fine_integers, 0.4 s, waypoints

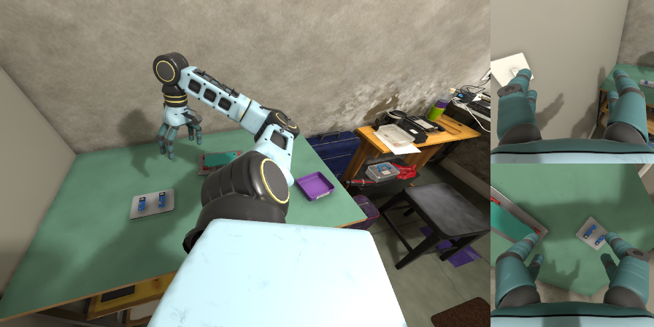R 297 -526 230, 8 15 -99, 51 85 16, 93, tips 19 -55 131, 19 55 131, -19 55 131, -19 -55 131. L 378 369 439, 84 -53 -7, -54 -83 -12, 112, tips 19 66 131, 19 -66 131, -19 -66 131, -19 66 131. Base. Head -85 45. Camera 59 -82 614, 6 -70 -71, -100 -9 0
29689,-52595,23001,8217,29866,2516,9334,1857,-5488,13099,1857,5466,13117,-1857,5464,13118,-1857,-5467,13117,37836,36885,43858,19806,-7090,19109,11170,1857,6612,13103,1857,-6616,13100,-1857,-6616,13100,-1857,6616,13100,0,0,0,-14830,7863

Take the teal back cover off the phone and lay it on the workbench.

22476,-61589,16393,3153,29862,-3523,9336,1857,-5495,13158,1857,5496,13112,-1857,5496,13112,-1857,-5496,13112,37772,36893,43867,19808,-7080,19118,11170,1857,6612,13103,1857,-6616,13100,-1857,-6616,13100,-1857,6616,13100,0,-2,-1,-14825,7859
